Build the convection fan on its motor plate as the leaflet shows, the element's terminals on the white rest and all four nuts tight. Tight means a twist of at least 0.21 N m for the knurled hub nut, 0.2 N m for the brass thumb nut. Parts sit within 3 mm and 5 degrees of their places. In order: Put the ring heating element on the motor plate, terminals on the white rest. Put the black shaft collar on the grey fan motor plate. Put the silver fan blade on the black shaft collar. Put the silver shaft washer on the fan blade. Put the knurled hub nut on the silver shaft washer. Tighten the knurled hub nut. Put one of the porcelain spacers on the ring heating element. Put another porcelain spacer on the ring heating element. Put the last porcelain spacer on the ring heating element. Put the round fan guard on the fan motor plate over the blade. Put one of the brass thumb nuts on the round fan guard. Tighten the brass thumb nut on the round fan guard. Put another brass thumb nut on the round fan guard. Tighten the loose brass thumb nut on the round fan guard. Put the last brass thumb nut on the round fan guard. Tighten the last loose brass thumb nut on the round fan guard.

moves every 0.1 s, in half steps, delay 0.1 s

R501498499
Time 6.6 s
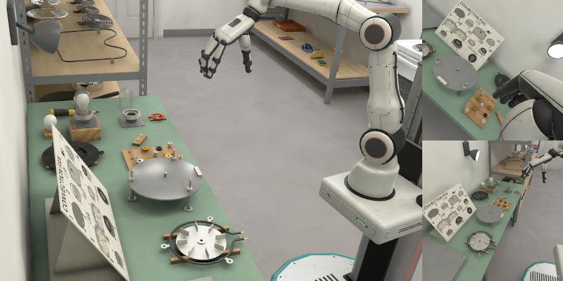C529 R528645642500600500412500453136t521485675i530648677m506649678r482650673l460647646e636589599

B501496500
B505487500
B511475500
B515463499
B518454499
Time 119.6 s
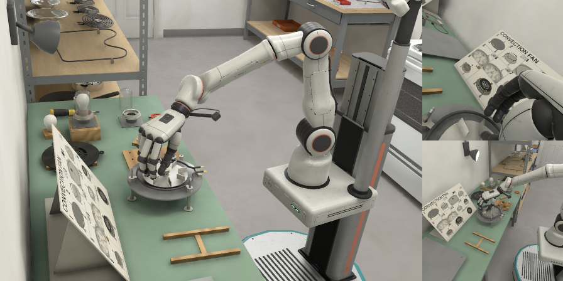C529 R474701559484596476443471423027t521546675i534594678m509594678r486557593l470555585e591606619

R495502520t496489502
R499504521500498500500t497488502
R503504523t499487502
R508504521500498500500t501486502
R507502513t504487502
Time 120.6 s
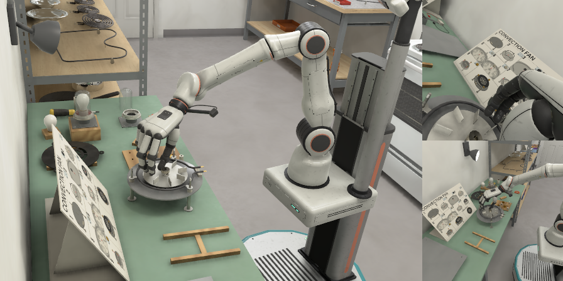C529 R472701564484596475444471422041t517532677i534594678m509594678r486557593l470555585e590606620

R510502504t508502500
R514500508t508502500
R519500509t508502500
R521500507500500500500t509502500
R523500502t509503500
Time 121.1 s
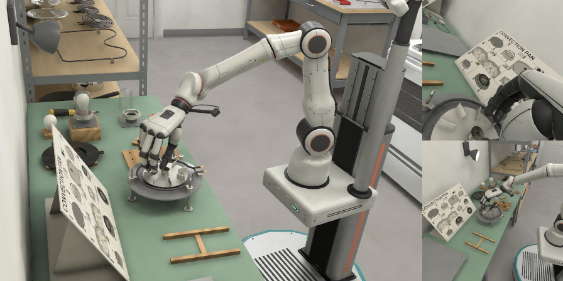C529 R475701567483596476445471422038t519535677i534594678m509594678r486557593l470555585e592605620

R524500498499498499500t509504500
R522500494t509505500
R521500490t509507500
R517500485t506508499
R514498483t503509499
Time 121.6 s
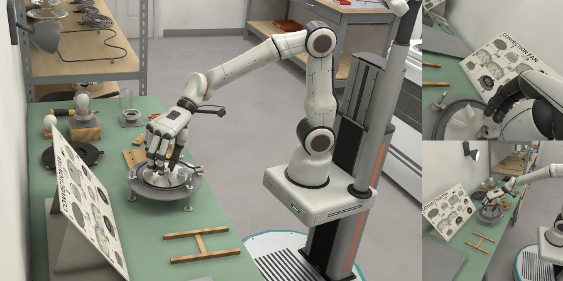C529 R479701566484596475446471421039t526534678i534594678m509594678r486557593l470555585e595605621

R511498483t500509498
R507498481500498500500t499509498
R502498483t497507498
R498500484t496504499
R495500485t495501500
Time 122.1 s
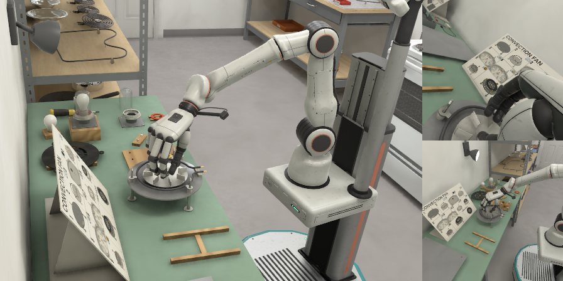C529 R481701561484596475446471421030t526543676i534594678m509594678r486557593l470555585e596605620

R491498486t495500500
R487498490500498500500t495499500
R484498493t495499500
R482498496499498501500t494499500
R482498502t493499500
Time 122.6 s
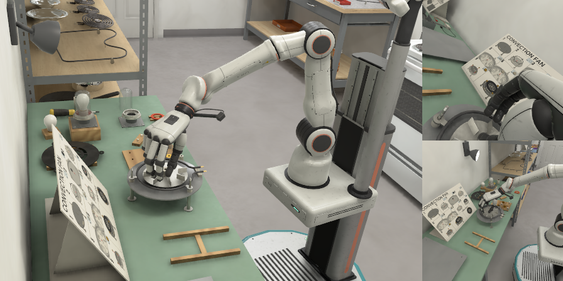C529 R478701558485596475447471421032t525541676i534594678m509594678r486557593l470555585e593605619

R480500506t492499500
R480502509t491497500
R481502515501498501500t489496500
R485502519t491493501
R492502520500496500500t493491501
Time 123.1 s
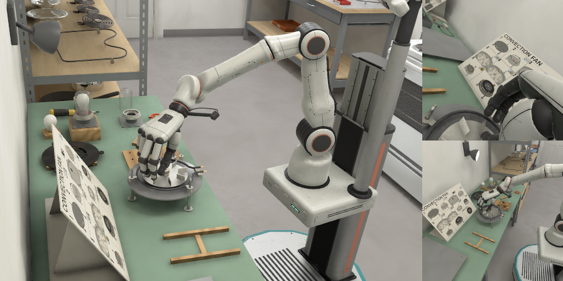C529 R473701559485596475447471420027t520546675i534594678m509594678r486557593l470555585e589606619

R495504523t495489502
R501504520t499489502
R505502521t501489502
R509502520t504489502
R512500517499498501500t506494501
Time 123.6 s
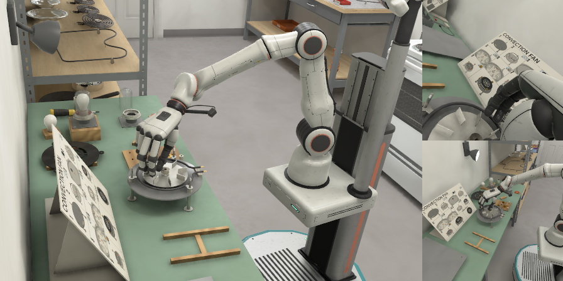C529 R473701564485596475448471420038t514535677i534594678m509594678r486557593l470555585e588606620

R515500514t507496500
R517500511t507498500
R519498507t507501500
R520498502501498499500t506504500
R520498499t506505500
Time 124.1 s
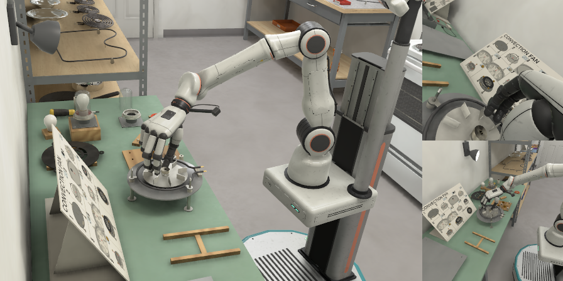C529 R476701566485596474450470419042t519531677i534594678m509594678r486557593l470555585e591606620

R521498495t506507500
R515498495506500494500t504508499
R507500498517500488500t504508499
R503500500522500485500t503508499
R501498501522500485500
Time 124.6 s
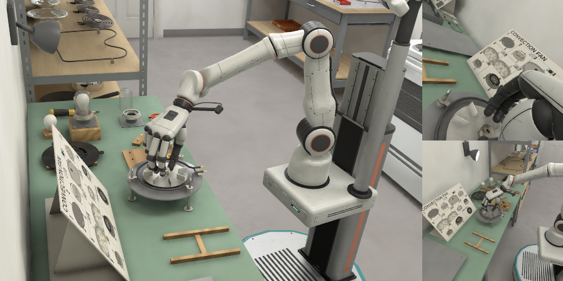C529 R480702567492598484448482416035t524538677i534594678m509594678r486557593l470555585e592605620

R500498503522500485500t500505499
R500500503521498487500
R500500503514500491500t498500500
R501498501t497497500
R503498500501500499500
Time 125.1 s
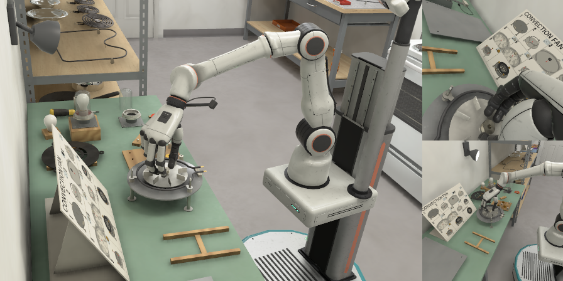C529 R480702568502600498448500415031t524542676i534594678m509594678r486557593l470555585e588606618

R501498501
hold
Ri500499500m500498500
Rt500504500i500496500m500495500
R501500501m500495500
Ri500496500m500495500
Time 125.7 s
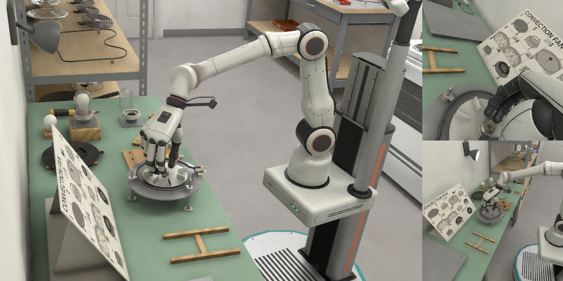C529 R480702568503600499448500415031t522540676i534593678m509592678r486557593l470555585e588606618

Rt499503500i500496500m500495500
Ri500496500m500495500
R501500501t500503500i500495500m500499499
Rt500503500i500495500m500500499
Rt500502500i499499500m500497499
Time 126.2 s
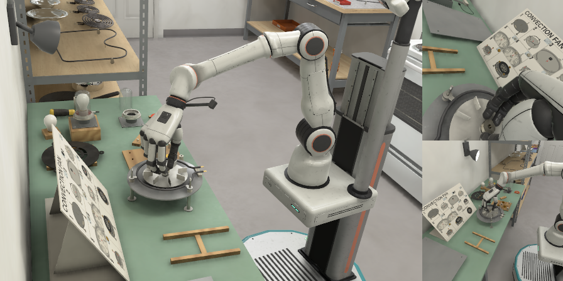C529 R480703568503600499448500415021t521544676i534587678m509587678r486557593l470555585e588606618

R501500501500514500500t501513496i498494497m500491497r500500497l500500497
R501500501500532500500t502522493i498490496m499487495r500500496l501500496
R504498501501540501500t503526490i498487495m499486494r500500496l501501496
R503498500501542501500t504524492i498489496r500500496l501501496
R501498501501542501500t505526491i497487496m499485494r500500496l501501496
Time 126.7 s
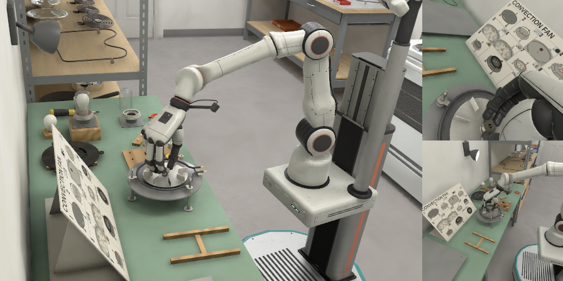C529 R481703568503600498430501429016t519548675i534585677m509586678r486557589l470556581e594605618

R501498501501542501500t506529489i497486495m499483493r500501496
R501498501501542501500t506525491i497488496m499486494r500501496l500501497
R501498501501540501500t505521493i498490497m500487495r500501496l500501497
R504498501501540501500t506521493r499501496l500501497
R503498503500540500500t506522493r499501497l500501497
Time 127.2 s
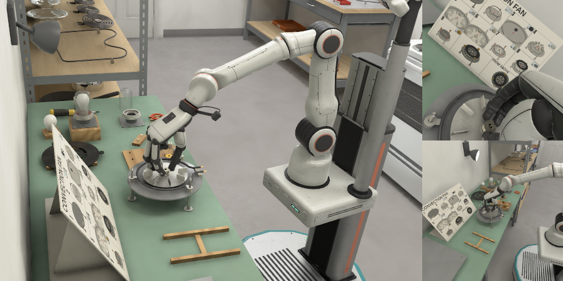C529 R481703568502600497409500458016t519547675i534585677m508586678r486558583l470558576e600604619

R501498501501540499500t508526491i497487495m499484493r499502498
R503498500503542500500t509530489i497486495m499482492r500502498l500501498
R501498501503544500500t510531488i496485494m499481491r500502499l500501499
R501498501501544499500r500502499
R501498501501544499500t512531488m498480491
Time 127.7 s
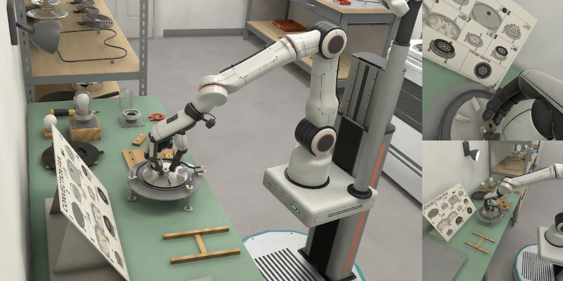C529 R481703567501600497400500494017t516548675i534584677m510587678r486560580l469559572e601604618

R503498503501544501500
R503498503503544500500
R502498504501544499500t515531488m498479490
R500498500501544499500
R501498499501544499500t515531488m499483492
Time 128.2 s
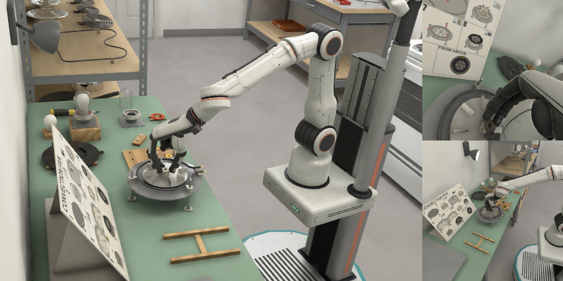C529 R481703567499600497406500533015t515548675i534584677m508585678r486561579l469560572e597605614

R501500501501542499500
R501500501501542499500
R502500504501532499500
R502500504501516499500
Rt514530489m500480491
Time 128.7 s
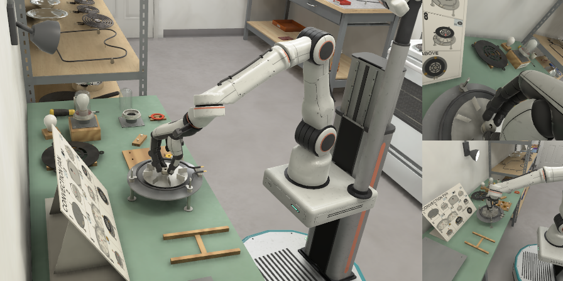C529 R481703567499600498424501565014t517549675i534583677m508586678r486561579l469560572e590607608

hold
hold
R503500503500510500500
R503500503500522500500
R503500503500532500500t515530488m499479490
R502500504500534500500
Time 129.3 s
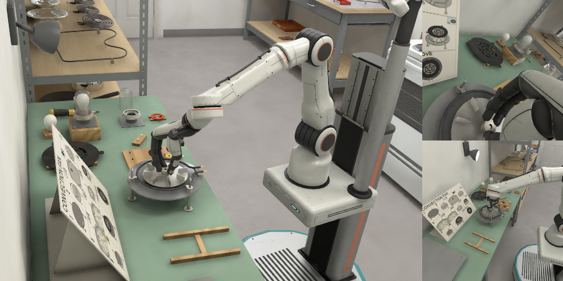C529 R480703567499600498431501572015t517549675i534583677m508587679r486561579l469560572e587608605

R503500503501534499500
R504500504501534499500t517530488
R504502504500526500500
hold
hold
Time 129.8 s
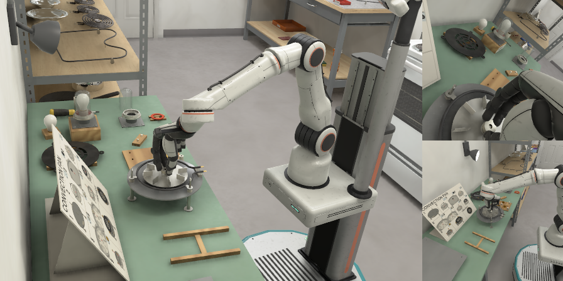C529 R480703567498600498451500587015t517549675i534583677m508587679r486561579l469560572e582611601

R504500504t513522493i497490497m500485493
R504498504500500497500t504506498i499497499m500495498
R504498504501484499500t500499500i500501500m500501500
R504500504500466500500t500498500i500501500
R506498506500454500500t501499500i500502500m500502500
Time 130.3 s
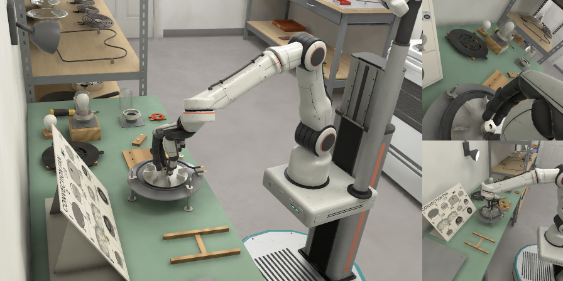C529 R480703567499600499439500580018t516547675i535585677m508589679r486561579l469560572e585609603

R504498504500450500500t500498500i500502500m500502500
R503498503497450500500t501496501i499505500m500505500r500499502l500499502
R502498504497452500500t503495501i499506500m500503499r500496505l501498505
R503498503499450501500t504496501i499506500m501502499r500495507l502496506
R503496503499450501500i500502501r500498508l501499505
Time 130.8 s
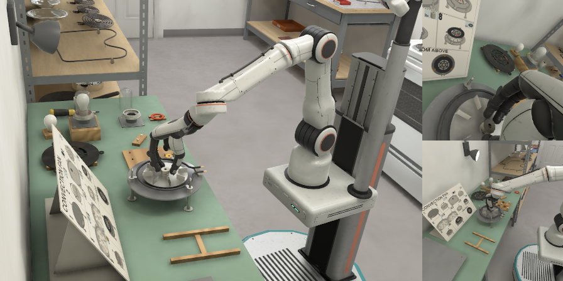C529 R481703567501600498411501545029t519542676i534592677m508593678r486557584l469557577e594605612

R501496501499450501500t502499501r500500506l500499503
R501496501497450503500r500500503l500500502
R501498501496448502500r500500503l500500502
R502498504497452500500r500500503l501500502
R500496503499470501500r500500503l501500502
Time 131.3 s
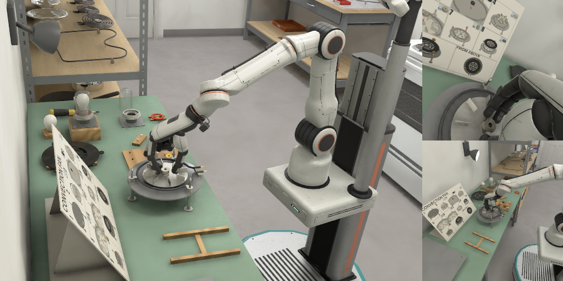C529 R481703568502600498400502500030t521541677i534592678m509593678r486557592l469556581e600604617

Rr500500502l500500502
Rl500500502
Rl500500502
R499498501499500501500t500504500i500496500m500497500l501499502
Rt500506500i500494500m500495500
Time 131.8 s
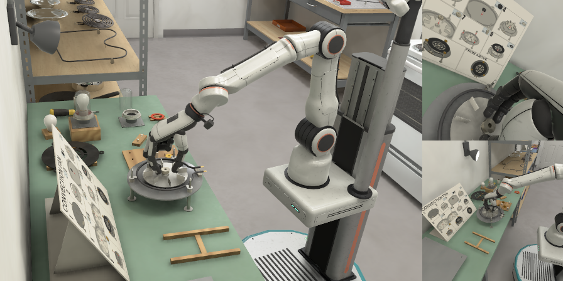C529 R481703567501600498400501496030t521541677i534592678m509593678r486557594l469556584e601604618

R501498501t500506500i500494500m500495500
Rt500505500i500494500m500495500
Rt500501500i500498500m500499500
Rt501513496i498492497m500494497r500500498l500500498
Rt503526491i497487495m499488495r500500496l501500496
Rt504535486i496482493m499483492r500500496
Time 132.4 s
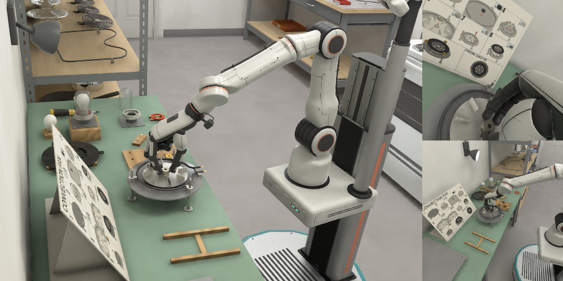C529 R481702567501600497400500496018t521547677i534586679m509588678r486557593l470555584e601604618

Ri497482493r500500496l501501496
Rt504530489i497483494m499485494r500500496l501501496
Rt504533487i497481493m499483493r500500496
Rt503527490i497485495m500487495r500501496l500501497
R501500501500502500500t503524492i497487496m500489496r500501496l500501497
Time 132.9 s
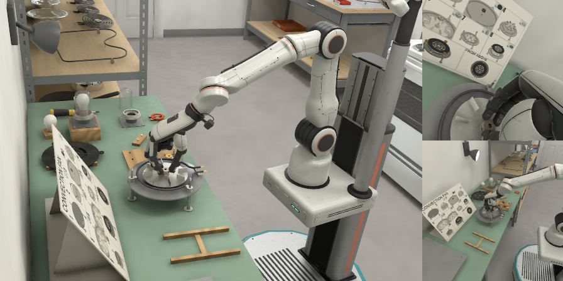C529 R481703567501600497400501496015t521549676i534585678m508586677r486557586l471556578e601604618

R501500501500516500500m500489495r499501496l500501497
R501500501500532500500r499501497l500501497
R500500500500540500500
R500500503501542499500t506524492m499487495r500502498l500501498
R500500503503542500500t508527490i497486495m499485494l500501499
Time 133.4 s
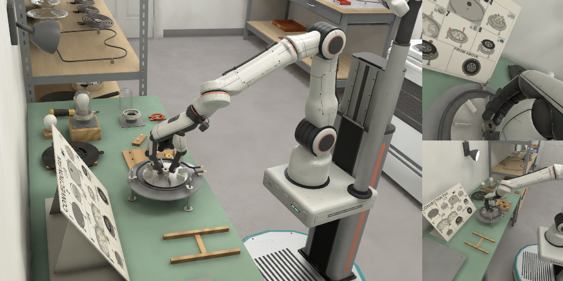C529 R481703567500600497401501515016t517549676i534584678m509588678r486558581l469558574e600604616

R502500504503542500500t511531488i497485494m499483492r500502499
R502500504501540499500t513534486i496483493m499481491r499502499
R502500504501542499500t515534487i496484494
R502500504501542499500t517534487m498480491
R503500506501540499500t519534487m498479491
